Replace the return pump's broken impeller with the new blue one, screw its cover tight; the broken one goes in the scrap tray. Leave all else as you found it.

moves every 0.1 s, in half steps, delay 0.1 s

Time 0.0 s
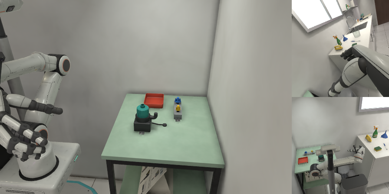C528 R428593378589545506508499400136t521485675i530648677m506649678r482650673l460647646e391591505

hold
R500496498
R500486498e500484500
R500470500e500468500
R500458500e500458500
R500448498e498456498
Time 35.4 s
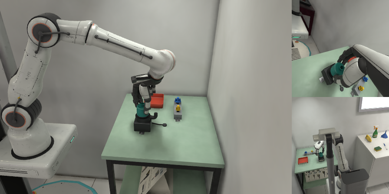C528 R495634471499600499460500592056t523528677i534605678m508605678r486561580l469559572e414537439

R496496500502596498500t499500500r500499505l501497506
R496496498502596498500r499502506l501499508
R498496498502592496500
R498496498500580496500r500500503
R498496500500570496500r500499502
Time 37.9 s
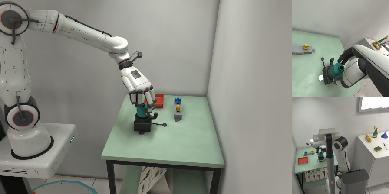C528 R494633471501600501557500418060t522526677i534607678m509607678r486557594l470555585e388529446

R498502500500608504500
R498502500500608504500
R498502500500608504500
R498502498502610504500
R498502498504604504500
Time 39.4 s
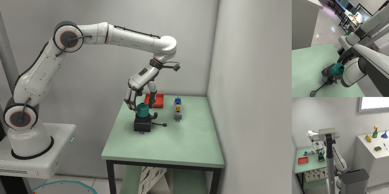C528 R495633472500600500409500458050t521530677i534601678m509602679r486557594l470555585e426547457

R498498498500468500500t501521495i499494498m499492496r500500496l501500496
R498498498500440500500t502532492i498487497m499486495r500500496
R496498498500416500500r500500496l501501496
R496496498498400498500t501531492i499485497m500485496r500500496l501501496
R496496498498390498500t501531492r500501496
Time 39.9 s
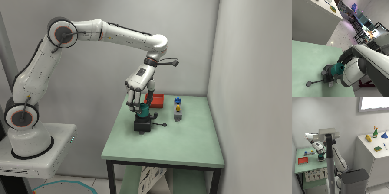C528 R495633472500600501441501419048t522532676i533601677m508601677r486557589l470556580e421543459

R496496498498390498500i499486497r500501496l501501497
R498496498498392498500r500501496l500501497
R496496496500390498500
R496496496500392498500r500501496l500501497
R496496498500396496500
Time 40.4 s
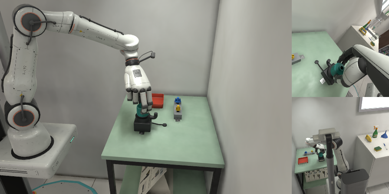C528 R495633472499600500540501408047t522531676i534600677m509600677r486558583l470557575e397531451

R496496498500398496500
R496496496500402498500t500532491r499502498l500501499
R498496496502414498500
R498496496502430496500
R496496496502442496500
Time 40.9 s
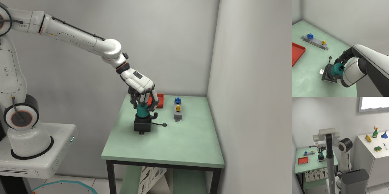C528 R494633472499600499598501478047t522532676i534600677m509601678r486560580l469559573e373527437

R498496496502452498500
R500496496502460498500
R500496496502462498500
R500494496502464498500
R500494496502466500500
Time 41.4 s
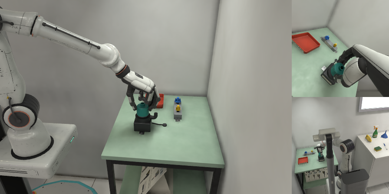C528 R494633472499600499599501515047t522533676i534601678m509601678r486560580l469559573e370527436

R500496496502466500500
R500494496500464498500
R500494496500464498500
R502494496502462500500
R502494496502458500500
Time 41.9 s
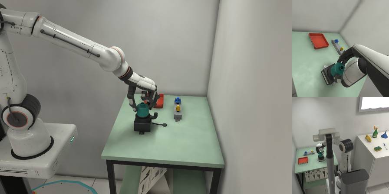C528 R494633472500600499588501547047t522533676i534601678m509602678r486560580l469559573e372527437

R502494496502452500500
R502494496502446500500
R502494498502440500500
R502494498500432500500
R502494498500422502500
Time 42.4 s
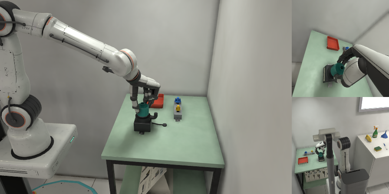C528 R494633471501600499555500584047t522533676i534601678m509601678r486560580l469559573e383528438

R502494498500414502500
R500492498502404502500
R500492498500400502500
R500492498500406502500
R500492500500426504500
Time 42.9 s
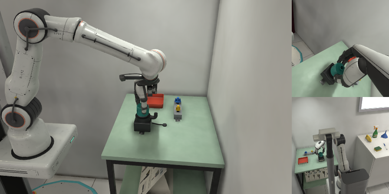C528 R494633471502600500472501596047t521533676i534601678m509602678r486560580l469559573e407533438

R500496500498460504500
hold
hold
hold
R498492498500504500500
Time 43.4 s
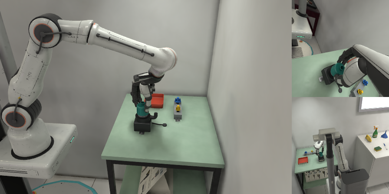C528 R494632471500600500448500586047t521533676i534601678m509602678r486560580l469559573e416538440

R498484498500510500500
R498472498500518500500
R498464498502524500500
R498458496502528500500
R497456492500532500500
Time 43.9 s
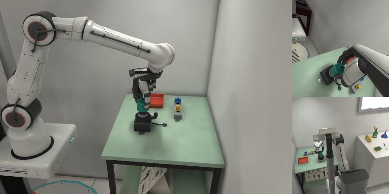C528 R495626471500600500462500592047t520533676i534601678m509602678r486560580l469559573e413536439

R502470478500534498500
R507488461500534498500
R510498453502534500500
R512498451502536500500
R510500451500536498500
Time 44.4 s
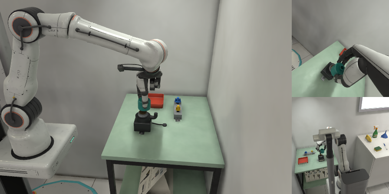C528 R497621462499600501497499600047t520533676i534601678m509602678r486560580l469559573e403532436

R508504453498534498500
R508512457500534498500t503530492r500502499
R509522461500534498500
R507534465498534498500
R507544467498534498500
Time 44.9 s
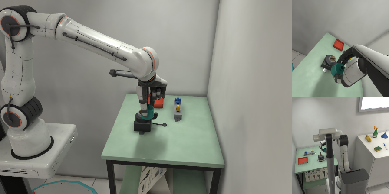C528 R500627450499600500530500595047t521533676i534601678m509602678r486561579l469559572e397530434

R505546469500534498500
R505550469500534498500
R505550469500534498500
R505550469498534498500
R506548471498532498500
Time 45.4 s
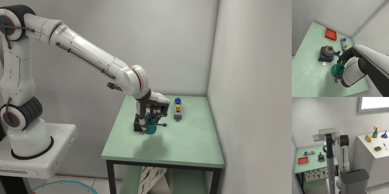C528 R502640442499600501559500580047t521533676i534601678m509602678r486561579l469559572e396530433

R504548476498526498500
R501548486498516498500
R500544496
R498532500500502498500
R498520500500500498500
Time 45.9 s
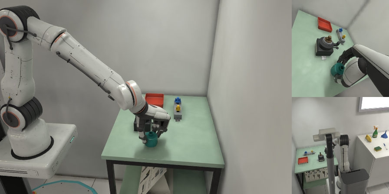C528 R502652439499600500570500571047t521533676i534601678m509602678r486561579l469559572e399531432

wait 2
R498502500
hold
Rt502523495i498489498m500488497
R498502500500498500500t501508499i499496499m500496499
Rt500499500i500501500m500501500
R498502500500498500500t500499500i500501500
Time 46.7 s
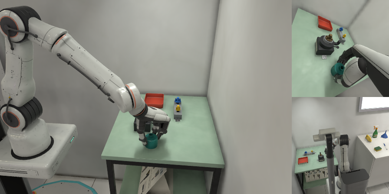C528 R503653439500600500570500572049t521532676i534601678m509602678r486561579l469559572e399531432

Rt500499500i500502500m500502500
R498500500t500498500i500502500m500502500
R498496500t500494500i500506500m500506500r500499502l500499502
R498484500t500488500i500511500m500510500
R498470500t500485500i500515500m500514500r500497508l501497507
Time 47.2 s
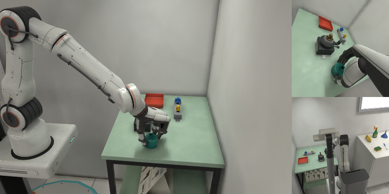C528 R503653439500600500569500572056t521528676i534605678m509606678r486561580l469559573e399531432

R498452500t501486500i500514500m500513500r500498505l501499504
R496438504i500508500r500498509l502497505
R492438523t500496500r500499507l501498504
R487452539502496500500t500499500r500499506l501498504
R489468537
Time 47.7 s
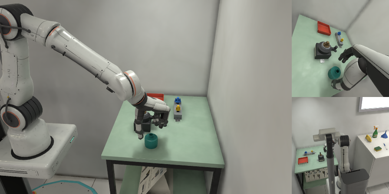C528 R502641441500600500569500572090t521511676i534622678m509622678r486557591l470555581e392529434

R492482525502496500500l500501502
R495490512r500500501
hold
Rl500501501
hold
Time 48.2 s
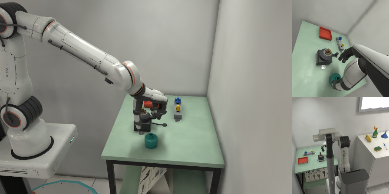C528 R500636447501600501567499574090t521510676i534622678m509622678r486557594l470555584e388528435

hold
hold
R500500500
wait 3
R498498500i499502500m500499499
Rt500494501i497508501m499483494
Rt500485501i493515501m498453471
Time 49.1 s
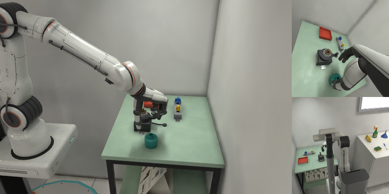C528 R501636447501600501567499574091t521510676i533623678m509621677r486557594l469556585e389528435

Rt500478499i492522499m499445445
Rt500481498i491513499m501462443
Ri494509498
Rm501496486
Rm500499492
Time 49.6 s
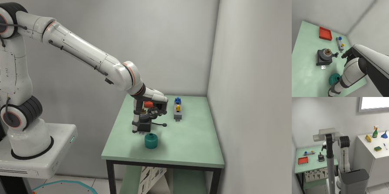C528 R501636447501600501567499574098t521485675i522646677m509562613r486557594l469556585e389528435

Rm500500494
R498498500t500506501i500497501m500501496
R497488508t500512501i500492501
R494478519502498500500t500515501i500488501
R491466531502496498500t500513500i500488500
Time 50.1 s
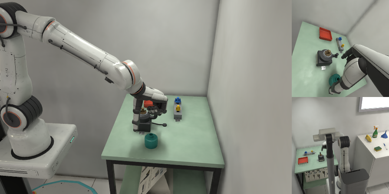C528 R500634448501600501567499574086t521494677i521640678m509562606r486557594l469556585e388528435

R487462539502494498500t500512500i500489500
R484464550502494498500t500513500i500489500
R485474556502494498500t500513500i500489500
R483486560504492498500t500512500i500489500
R483498562504492500500t500510500i500489500
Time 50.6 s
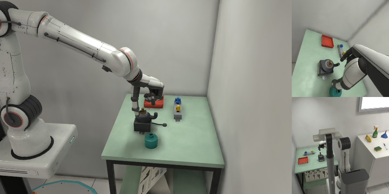C528 R497626461503600502563496578056t521514677i521621678m509562606r486557594l469556585e382528437

R486502549504494500500t500510500i500488500
R489504535504496498500t500502500i500494500
R493502517t500505499i500493499m500500498r500500499l501500499
Rt500499500i500498500m500501500r499500500l501500500
Rt500503500i500497500m500500501
